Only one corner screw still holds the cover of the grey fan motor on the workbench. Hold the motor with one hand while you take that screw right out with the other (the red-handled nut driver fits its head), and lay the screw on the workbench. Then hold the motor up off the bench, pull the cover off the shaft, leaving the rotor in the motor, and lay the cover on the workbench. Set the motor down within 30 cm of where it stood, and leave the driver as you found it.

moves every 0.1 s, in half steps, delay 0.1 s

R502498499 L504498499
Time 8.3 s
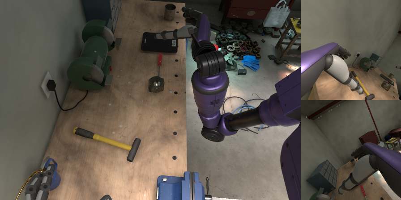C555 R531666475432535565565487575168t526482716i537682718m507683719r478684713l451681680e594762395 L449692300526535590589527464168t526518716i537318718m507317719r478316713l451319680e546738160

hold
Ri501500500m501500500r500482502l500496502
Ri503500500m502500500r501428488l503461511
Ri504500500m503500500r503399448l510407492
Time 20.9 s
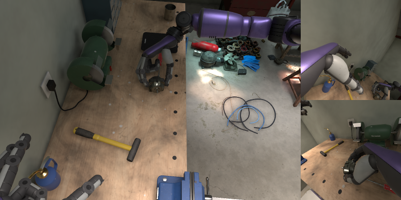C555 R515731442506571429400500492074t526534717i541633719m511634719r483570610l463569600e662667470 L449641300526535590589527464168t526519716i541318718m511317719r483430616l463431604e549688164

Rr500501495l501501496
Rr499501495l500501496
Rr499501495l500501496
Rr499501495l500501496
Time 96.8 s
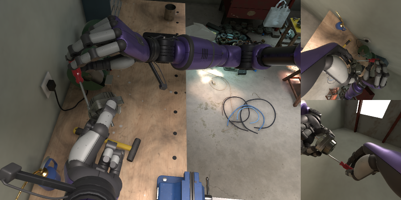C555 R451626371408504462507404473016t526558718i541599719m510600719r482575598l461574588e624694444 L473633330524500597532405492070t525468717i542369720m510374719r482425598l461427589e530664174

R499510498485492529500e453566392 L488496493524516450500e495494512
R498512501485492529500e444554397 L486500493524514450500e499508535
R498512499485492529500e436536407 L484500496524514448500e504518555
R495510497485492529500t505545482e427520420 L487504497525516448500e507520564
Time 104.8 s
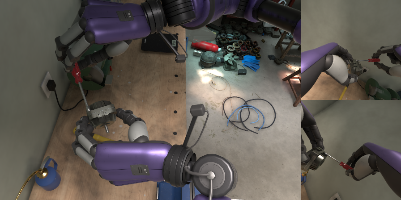C555 R449625370426567491442431456016t526558717i541599719m510600719r482575598l461574588e604635475 L472644333462542582590496544070t525468718i541370720m511374719r482425598l461427589e527660180

R507508502488492524500 L500484494518512460500e505504478
R507510502489494521500 L500486494517512462500e505504480
R507506502489494521500 L501484496518512466500e506506484
R505508503489494521500 L500486494517512464500e505506486
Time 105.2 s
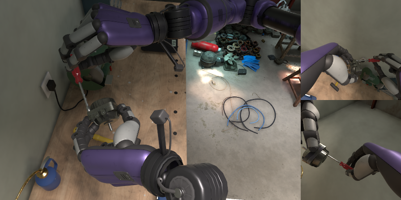C555 R450625370416552481459418459016t526558717i541599719m510600719r482575598l461574588e615645475 L474641333484539591587462532070t525468718i541370720m511374719r482425598l461427589e528660177

R505508503489494521500 L498486494517512462500e504506491
R503510503488496524500 L497486495518512460500e505508495
R503510503487494528500 L494486493521514455500e508512498
R503512503485494531500 L492488492524516450500e509516504
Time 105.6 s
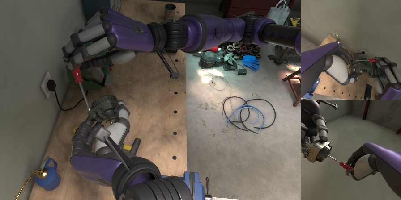C555 R450625370409531471480409465016t526558718i541599719m510600719r482575598l461574588e622672464 L474637332506526596569429515070t525468718i541369720m511374719r482425598l461427589e529662174

R501512502483494531500 L490488492524516450500e507516511
R501514502483494529500 L490490492524516450500e499498498
R499514502483492529500e473600383 L488490493525516448500e498494499
R501512502485492529500 L487490491525514448500e498496507
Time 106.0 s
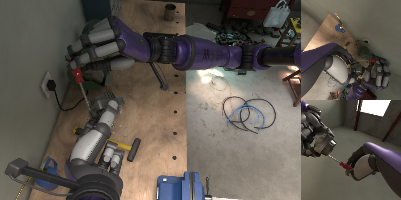C555 R451626371407506463504403475016t526558718i541599719m510600719r482575598l461574588e624695443 L473633331524502597535407493070t525468718i541369720m511374719r482425598l461427589e529663174

R498514499485492529500 L487498491524516448500e495494512
R496510501483494529500 L486498493524514450500e499504527
R496510499483492529500 L486500493524514450500e503514549
R495510497485492529500 L488504495524516450500
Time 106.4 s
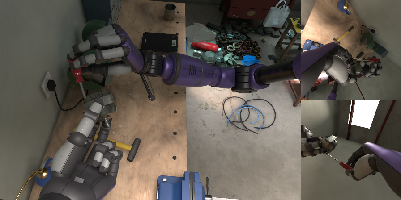C555 R451627371412480458528405486016t526558718i541599719m510600719r482575598l461574588e618707423 L470631328530475592494403475070t525468718i541369720m511374719r482425598l461427589e530665177

R496508499485492529500 L489504497525514448500
R494508500486492526500 L491506498524514450500
R495506497489494521500 L494506500520512459500
R497502497493496514500 L498502501516508473500i498528493m499521493
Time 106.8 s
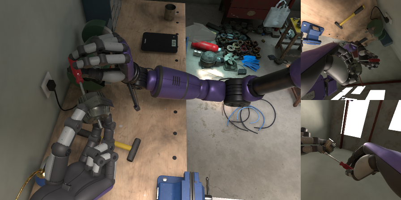C555 R451628371421457456548412497016t526558718i541599719m510600719r482575598l461574588e607710409 L466630327526450582456418463070t526468718i541369720m511374719r482425598l461427589e533670188

R499496496497498505500 L503500503507502488500
R501494498500498500500
L507496502
hold
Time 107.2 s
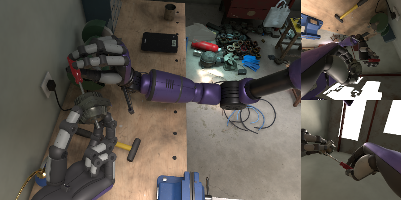C555 R450628371423454456551414500016t526558718i541599719m510600719r482575598l461574588e604709407 L466630327523446581451422461070t526468718i542369719m510374719r482425598l461427589e534671190

hold
hold
L504498501
hold
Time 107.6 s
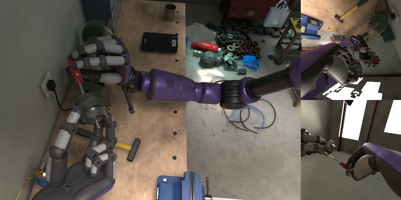C555 R450628371423455456551414499016t526558718i541599719m510600719r482575598l461574588e604709408 L466631327523446581452421461070t526468718i542369719m510374719r482425598l461427589e534672190

hold
hold
R501494504499502498500
R498492509501502496500
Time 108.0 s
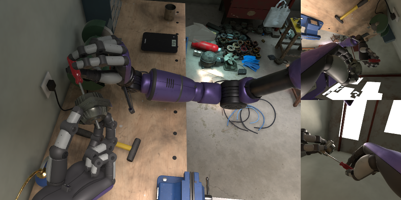C555 R450628371422455456550413499016t526558718i541599719m510600719r482575598l461574588e604709408 L466631327523446581452421461070t526468718i542369719m510374719r482425598l461427589e534672190

R499492513503502495500
R499494513504504491500 L506494500499500504500
R500492508506506484500 L509492502492494519500
R505490505510508477500 L513490503485488537500
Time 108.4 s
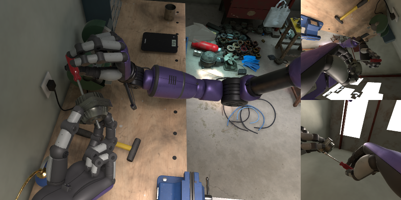C555 R448627373419461456545411496016t526558718i541599719m510600719r482575598l461574588e606709411 L466631327525447581454420462070t526468718i542369719m510374719r482425598l461427589e534671190

R510486499513510472500 L519486503478484549500
R510486499516512467500 L522486505474484557500
R510486497516512465500 L520490505472482557500
R508486498516510467500t508545482m499481491 L518496504474482557500
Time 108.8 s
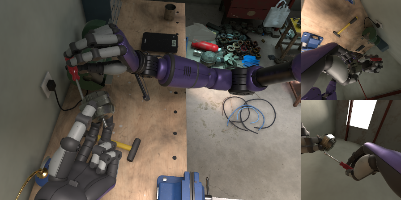C555 R448626373409490460518403483016t526558718i541599719m510600719r482575598l461574588e619703429 L470632329530475592497403475070t526468718i542369719m510374719r482425598l461427589e531666177

R508486498517510469500 L518496506474484557500t504450487
R506482498515510469500 L518498506473484555500
R507484496515510471500 L517498508476484552500
R507484496514508474500 L517502508477486547500
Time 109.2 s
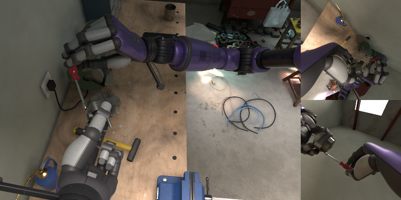C555 R447626373407514466495404473016t526558718i541599719m511600719r482575598l461574588e623692445 L473634331523501597535407493070t525468718i542369719m510373719r482425598l461427589e528660169

R506484498514506474500 L514502507479488545500
R504486499514506474500 L512502507479488545500
R504486499514506474500e456374568 L512504507481488544500
R503486497512506474500e453386550 L512506507482488540500e489480507
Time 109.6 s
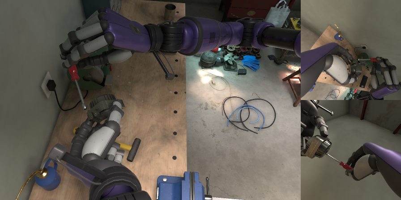C555 R447625372410536475474410465016t526558718i541599719m511600719r482575598l461574588e621669465 L473637332508523597566426512070t524468717i542369719m510373719r482425598l461427589e526654166

R503486497512506476500e452396538 L512506505481488538500
R502488499512504476500e448410522 L508506506483488538500
R501488498512502476500e445426510 L508508506483490538500
R498486494513500478500e440440499 L508508506483490536500
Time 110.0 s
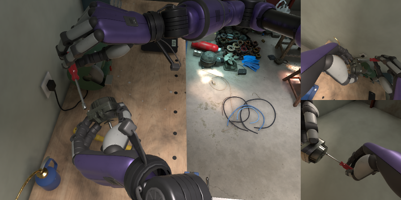C555 R447625372419556485453422459016t526558718i541599719m511600719r482575598l461574588e612644475 L474640333488536592585455529070t524468717i542369719m510373719r482425598l461427589e524650168

R498484492515500477500e433456489 L508508506483490536500
R497484490516502475500e422468477 L506510507482488540500
R497482488516504475500e414464471 L504512507481486544500
R498478486518506475500e406458465 L502512506479486547500
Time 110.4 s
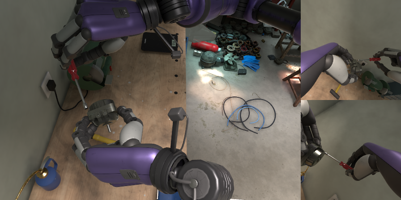C555 R446624371431572494439437452016t526558718i541599719m511600719r482575598l461574588e600634473 L473643333467542585590488541070t524468717i542370719m510373719r482425598l461427589e522648174

R498478486522508474500 L501514504478484549500
R500476485523510471500 L499514502476484552500t507450487i497527494e497500536
R500478485523514471500 L497516505477484554500e497496536
R503478487524516473500 L492514502477482556500e497494536
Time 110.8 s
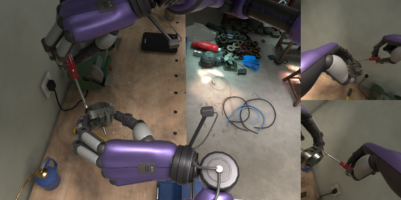C555 R446621370448585512424461449016t526558718i541599719m511600719r482575598l461574588e580623465 L470646333442537572581531550070t524468717i542370719m510373719r482425598l461427589e521647183

R505480486524518473500 L492516502476482556500e498496538
R505482488522520474500 L490512501475484554500e508522531
R506486490522524474500 L489510499477484554500e518544522
R506488492519522476500 L491508498479486547500e524556514
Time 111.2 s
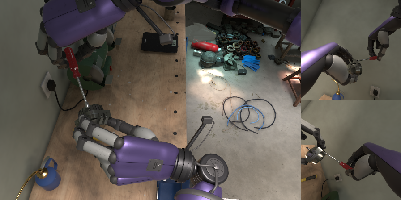C555 R448619370470590532411486457016t526558718i541599719m511600719r482575598l461574588e562610451 L466648332420519557552570549070t524468717i542370719m510374719r482425598l461427589e522651191

R507490494516518481500 L493506498484490540500
R508492498510512489500 L498502499492494523500
L502496499498498509500t508449487
hold
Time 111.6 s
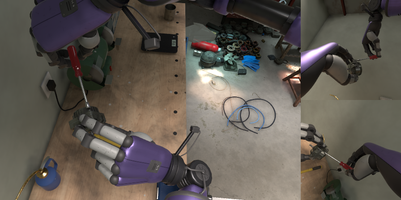C555 R449618370483590541406498465016t526558718i541599719m511600719r482575598l461574588e554604443 L464648331414507551534583545070t525468718i542370719m510374719r482425598l461427589e524655193

L504494501501502498500
hold
hold
hold
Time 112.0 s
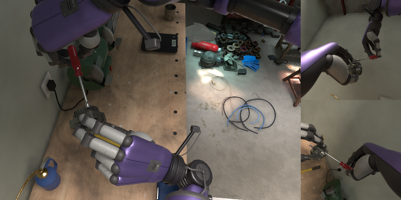C555 R449618370482590541406497465016t526558718i541599719m511600719r482575598l461574588e555604443 L464648331415508552535582545070t526468718i542370719m510374718r482425598l461427589e524655192

R507498496 L504496501500498500500
R510500491 L506496500498498499500
R511500489 L506496500498498501500
R510500489499498502500
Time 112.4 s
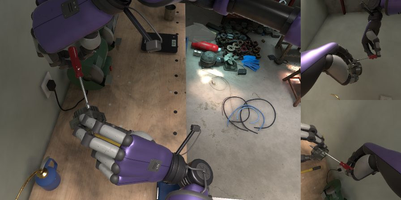C555 R450618369482590540406497465016t526558718i541599719m511600719r482575598l461574588e554605443 L464648331414509551535582544070t526468718i542370719m510374718r482425598l461427589e524655193

R505504495499498504500
R504510499499498504500
R502510499497498503500
R501508498497496503500 L502494501
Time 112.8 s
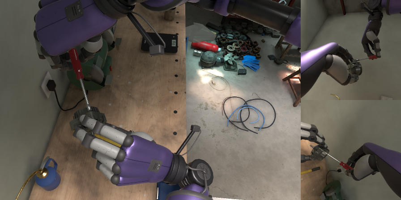C555 R450620369479589540407494464016t526558718i541599719m511600719r482575598l461574588e556606444 L465649331414509551535582545070t526468718i542370719m510374718r482425598l461427589e524655192

R500510500492494502500
R499512504484492500500
R498516509479492499500 Lt505449486m500520494
R497518511477492500500
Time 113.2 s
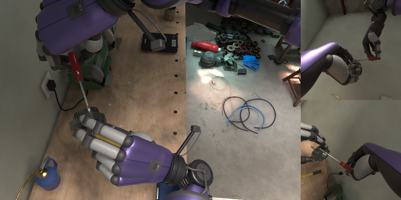C555 R449623369477593529409490460016t526558718i541599719m511600719r482575598l461574588e560611449 L465648331414509551535582544070t526468718i542370719m510374718r482425598l461427589e524655192

R500514506482494503500
R505506503488494509500 L504494499502500499500
R508500500491496515500 L508492500506504490500
R511498501492496517500 L511490501510508477500
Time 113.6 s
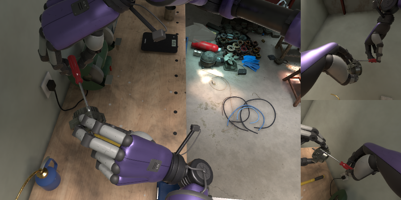C555 R448625369471594518412481457016t526558718i541599719m511600719r482575598l461574588e568618455 L465648331415511552538581545070t525468718i542370719m510374719r482425598l461427589e525655192

R511500503489494521500 L515488502517512462500e503508481
R513502503487492528500 L515486502523514453500e504510476
R514504507486490533500 L515484502524516448500e505512474
R514502507484490533500 L515480502524516448500e507512471
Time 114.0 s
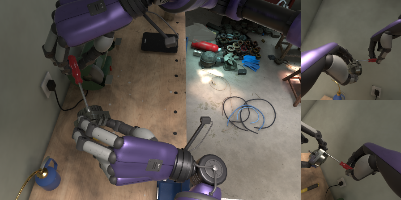C555 R448625369452587509420460455016t526558718i541599719m511600719r482575598l461574588e581626465 L468648333429530563567555550070t524468718i542370719m510374719r482425598l461427589e526658187

R512504505483490531500 L514478498522514449500e505508474
R511504503485490529500 L512480497522514449500e505508474
R510506506485490529500 L510480497524516450500e504506470
R510506506485490531500 L507480496525516452500t508449487e504506470
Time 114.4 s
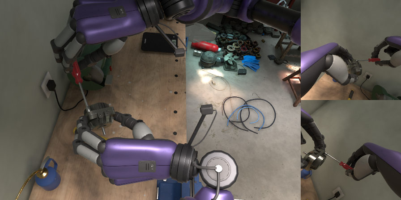C555 R449625370433574496435439455016t526558718i541599719m511600719r482575598l461574588e599635473 L471646333452543577587513547070t524468717i542370719m510374719r482425598l461427589e527660182

R510508506485492529500e548544508 L507480496521514455500e505506472
R509508504486494526500e537544500 L505482495520514458500e504504476
R507506502488494526500 L503482495518512460500e505504478
R507508502490492523500 L500484494519512462500e505506480
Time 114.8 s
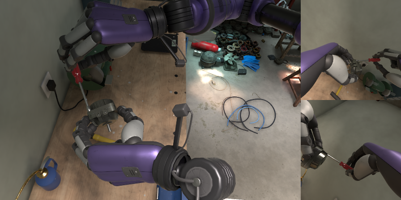C555 R450625370420557485453423458016t526558718i541599719m511600719r482575598l461574588e612644475 L473642333477543587589474536070t525468718i542370719m511374719r482425598l461427589e527660178

R505508503490494523500 L500484494519512462500e506506482
R505508503488494524500 L498484494519512462500e506508484
R505510503488494524500 L496486493519512462500e506508490
R505510503488494524500 L496486493520514458500
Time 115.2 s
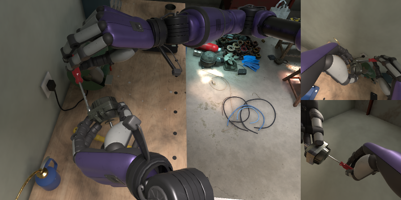C555 R450625370412540475470412462016t526558718i541599719m511600719r482575598l461574588e620662469 L474639333497534594579443523070t525468718i542370719m511374719r482425598l461427589e528662175

R503510503486494526500 L494486493523516453500
R503512503485494529500 L492486492524516450500e507510502
R503514503483494531500 L490490492524516450500e497492488
R501514502483494531500 L487490491526516450500e496492493
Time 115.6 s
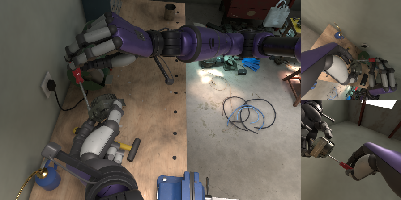C555 R451626371407518467493405470016t526558718i541599719m511600719r482575598l461574588e625685453 L474636332518514597552415503070t526468718i542369719m511374719r482425598l461427589e529663174

R498514501483492529500e471594390 L487492489525516448500e501504510
R498510501483492529500e461576392 L487494491524516448500e497498511
R498512501485492529500e453560401 L488496495524514450500e497498521
R499510502485492531500e444546407 L486498493524514450500
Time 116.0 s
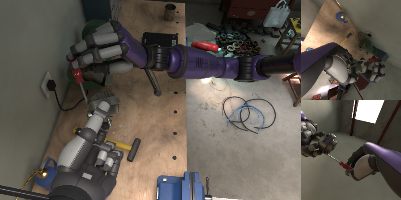C555 R451627371409492460517403480016t526558718i541599719m511600719r482575598l461574588e622702433 L471632329530487594513403482070t527468718i542369719m511374719r482425598l461427589e529663174

R498512499485492529500e436532414 L488502495524514448500
R494512500485492529500e429522419 L486504495525514448500
R493508498485492529500e420510424 L489506499525516448500t504450487
R495506497486492524500 L492508500523514455500
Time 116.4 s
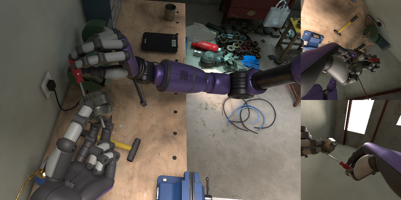C555 R451628371416466457541409492016t527558718i541599719m511600719r482575598l461574588e612708417 L468631327530458586471410467070t527468718i542369720m511373719r482425598l461427589e532668185

R495502497489492520500 L494504502519510462500
R497500497495494512500 L501504502512506476500
R499498496499498504500 L505500503506502490500
L507498502
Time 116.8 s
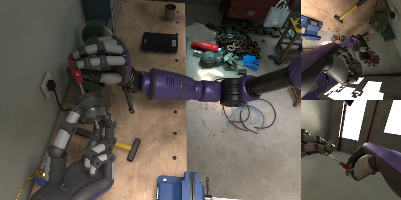C555 R450628371423454456551414499016t526558718i541599719m511600719r482575598l461574588e605708410 L466631326525445580451422461070t527468718i542369720m511374719r482425598l461427589e533671191

hold
hold
R504498499
hold
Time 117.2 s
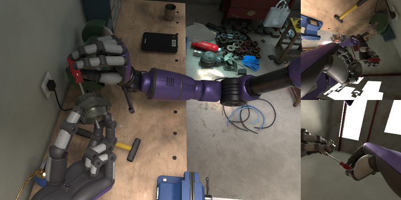C555 R450628371422455456550414499016t526558718i541599719m511600719r482575598l461574588e605708411 L466631327525445580452422461070t527468718i542369719m511374719r482425598l461427589e534671191

R501494504499500498500
R500492508501502496500
R499492513503502495500
R500494515504504493500 L504496501501500504500
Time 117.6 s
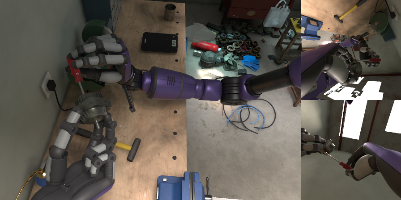C555 R449628372421458455548412497016t526558718i541599719m511600719r482575598l461574588e606707413 L466631327525445580452422461070t527468718i542369720m511374719r482425598l461427589e534671191

R501492510506506484500 L509494502492494519500
R503490503510508475500 L513490503485488537500
R510486499513510470500 L519484501478484549500
R512484499515512469500 L521486503473482555500t503450487
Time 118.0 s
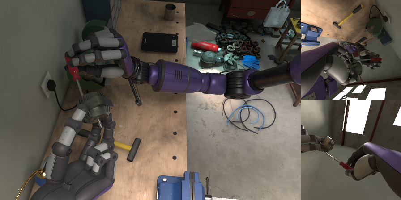C555 R448628373414472456535407491016t526558718i541599719m511600719r482575598l461574588e611707419 L468631328529455584469412464070t527468718i542369720m511373719r482425598l461427589e533671188

R508486500516512467500 L519492503472482557500
R506484498516510467500 L518496504472484557500
R508484498515510469500 L518496504474484557500
R507482496515510469500 L518498506474484557500
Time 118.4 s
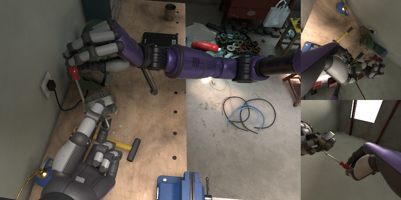C555 R448627373407501462508403478016t526558718i541599719m511600719r482575598l461574588e621699437 L471633330530486594514403481070t525467718i542369720m511373719r482425598l461427589e530664175

R507482496517510469500 L519500508475484554500
R505482497517510469500 L517502508475484554500
R504484499515508469500 L516504506476484552500
R504484499515508471500e458374575 L514506507476486550500
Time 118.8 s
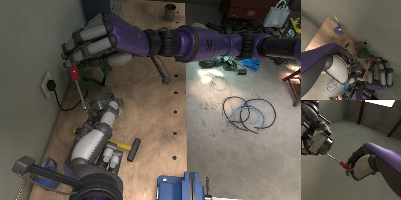C555 R447626372409531473479408467016t526558718i541599719m511600719r482575598l461574588e621673462 L473636331515517597558419506070t525467718i542369720m511373719r482425598l461427589e527656167

R503484497515506471500e451382558 L512506507477486547500
R503488497513506472500e449396542 L510506508479486545500
R501488498514504474500e443408527 L510508508480488542500
R499484496514502474500e440422514 L510508508480488542500
